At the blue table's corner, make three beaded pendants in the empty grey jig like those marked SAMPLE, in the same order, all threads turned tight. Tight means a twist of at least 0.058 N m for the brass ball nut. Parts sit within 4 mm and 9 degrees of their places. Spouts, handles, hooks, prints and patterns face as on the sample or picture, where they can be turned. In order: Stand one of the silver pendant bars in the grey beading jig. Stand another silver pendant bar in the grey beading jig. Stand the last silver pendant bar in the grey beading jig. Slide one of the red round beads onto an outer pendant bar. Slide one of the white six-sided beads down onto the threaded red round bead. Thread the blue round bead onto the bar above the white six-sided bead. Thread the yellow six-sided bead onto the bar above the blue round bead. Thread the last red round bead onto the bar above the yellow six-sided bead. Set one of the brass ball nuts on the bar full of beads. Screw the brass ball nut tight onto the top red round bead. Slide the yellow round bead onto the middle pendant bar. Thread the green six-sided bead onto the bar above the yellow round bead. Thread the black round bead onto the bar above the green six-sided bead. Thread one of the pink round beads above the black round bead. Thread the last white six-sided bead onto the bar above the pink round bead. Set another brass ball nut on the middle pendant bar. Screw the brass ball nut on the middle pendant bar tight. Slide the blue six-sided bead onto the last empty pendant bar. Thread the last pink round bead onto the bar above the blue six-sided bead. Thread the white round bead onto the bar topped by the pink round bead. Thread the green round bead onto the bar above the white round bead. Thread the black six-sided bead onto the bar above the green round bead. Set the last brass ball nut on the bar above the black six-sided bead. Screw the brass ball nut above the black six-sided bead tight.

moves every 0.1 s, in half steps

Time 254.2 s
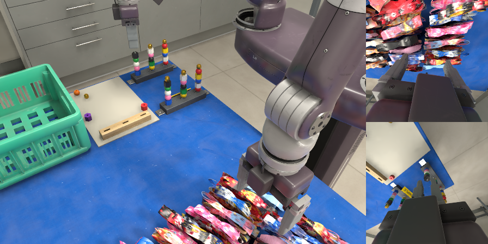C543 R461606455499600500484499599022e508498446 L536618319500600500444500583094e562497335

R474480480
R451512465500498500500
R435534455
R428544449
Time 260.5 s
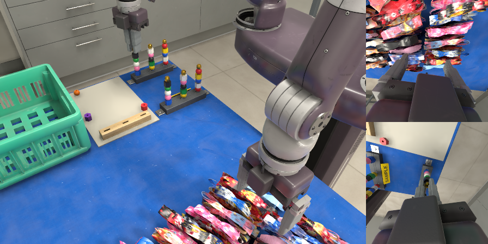C543 R461613454499600500414499551013e505502447 L536618319500600500444500583094e562497335

R502504500
R504502500
R504502500
R502504500
R502498500
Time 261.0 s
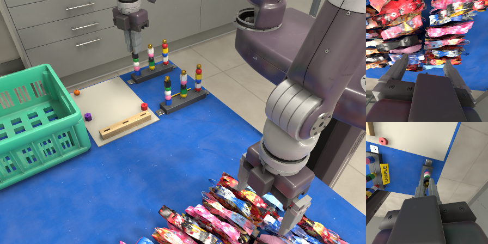C543 R461613454499600500414499551013e504502447 L536618319500600500444500583094e562497335

hold
hold
hold
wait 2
R502498500500514500507
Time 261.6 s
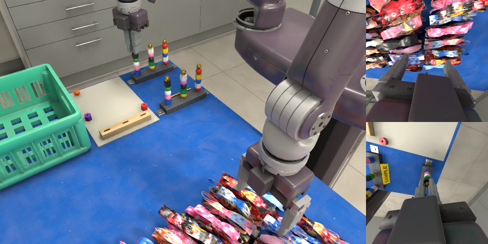C543 R461613454499600500414499551013e504502447 L536618319500600500444500583094e562497335

R502498500500532500500
R502498500500560500500
R502498500500586500500
R504498500500598500500
